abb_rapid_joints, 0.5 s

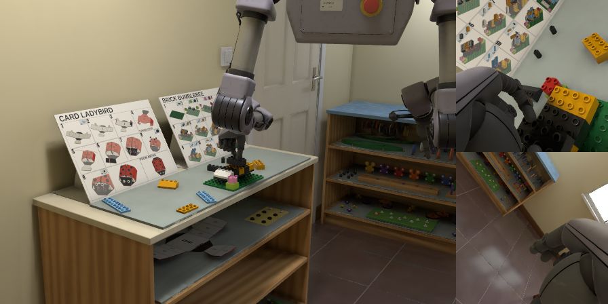R joints -19 6 125 158 68 -166, 377 -258 972, 3 -31 -95, 96 -24 11, 96, tips 15 -12 123, 26 105 124, 5 106 125, -16 106 122, -40 102 103. L joints -22 9 104 -20 -57 53, 335 378 892, -1 -1 -100, -76 -65 1, 15, tips 14 -25 109, 23 -66 110, 5 -45 63, -12 -43 56, -28 -40 51. Torso joints 635. Base. Camera -1303 -89 1361, 93 28 -25, 29 -96 1
T_ROB_R: MoveAbsJ [-19.0,5.9,124.8,158.2,68.4,-165.9], vmax, fine, tool0;
T_ROB_R: g_MoveTo 96.0;
T_ROB_R: Set_thumb [15.0,-12.1,123.1];
T_ROB_R: Set_index [25.9,105.4,124.4];
T_ROB_R: Set_middle [5.0,106.3,125.3];
T_ROB_R: Set_ring [-16.1,106.2,121.7];
T_ROB_R: Set_little [-39.7,102.0,103.2];
T_ROB_L: MoveAbsJ [-22.3,8.7,104.4,-20.3,-56.9,53.0], vmax, fine, tool0;
T_ROB_L: g_MoveTo 14.6;
T_ROB_L: Set_thumb [14.4,-25.5,108.8];
T_ROB_L: Set_index [22.6,-65.6,110.0];
T_ROB_L: Set_middle [5.0,-44.6,63.0];
T_ROB_L: Set_ring [-11.8,-43.2,56.0];
T_ROB_L: Set_little [-27.7,-39.9,50.7];
Set_torso [634.9];
Set_base [0.0,0.0,0.0];

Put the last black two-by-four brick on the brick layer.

T_ROB_R: MoveAbsJ [-19.0,5.5,124.8,157.8,68.3,-166.1], vmax, fine, tool0;
T_ROB_R: Set_thumb [15.0,-12.0,123.1];
T_ROB_L: MoveAbsJ [-22.3,8.9,104.5,-20.1,-56.8,53.1], vmax, fine, tool0;
T_ROB_L: g_MoveTo 0.0;
T_ROB_L: Set_thumb [16.6,-36.9,104.3];
T_ROB_L: Set_index [21.6,-54.8,104.7];
T_ROB_L: Set_ring [-11.7,-43.2,56.0];
T_ROB_L: Set_little [-27.6,-40.0,51.1];
Set_base [10.3,17.2,-3.0];
